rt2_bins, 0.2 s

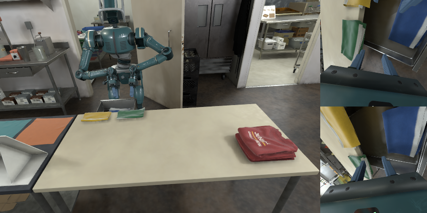R 442 1 849, 63 14 -76, -77 4 -63, 47. L 443 127 851, 63 -11 -77, -78 -4 -63, 50. Base. Camera 1708 356 1524, -85 0 -53, 2 100 -5

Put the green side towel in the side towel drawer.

0 137 140 127 130 103 126 134 137 141 127 127 102 130 140 128 128 128
